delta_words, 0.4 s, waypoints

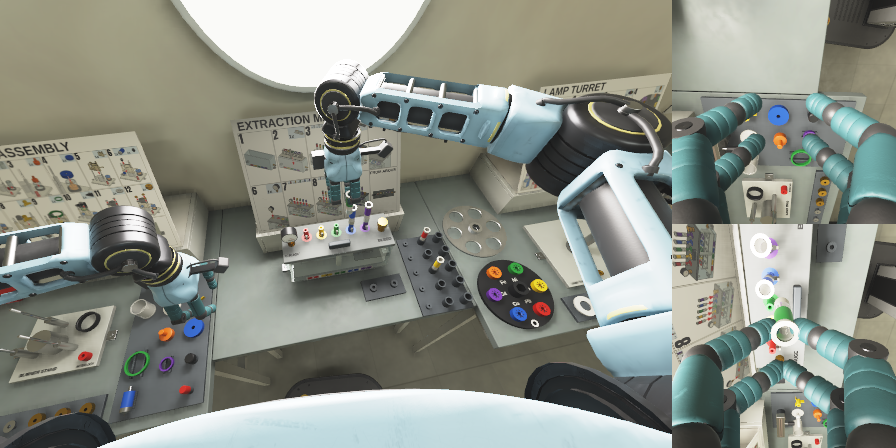R 12 413 357, 1 100 -1, 19 -1 -98, 7, tips 19 -11 129, 19 12 130, -19 4 128, -19 -5 128. L -265 499 168, 0 100 0, 21 0 -98, 32, tips 19 24 131, 19 -24 131, -19 -24 131, -19 23 131. Base. Head -5 55. Camera 718, 0 82 57, 100 0 0

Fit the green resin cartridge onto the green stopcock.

R left 29 down 49 away 15 tipaway 1 close 7t500526485i500461470m500468474r500533474 L right 0 tipaway 0 close 1t500500500i500500500m500500500r500500500 B500500500 E499500
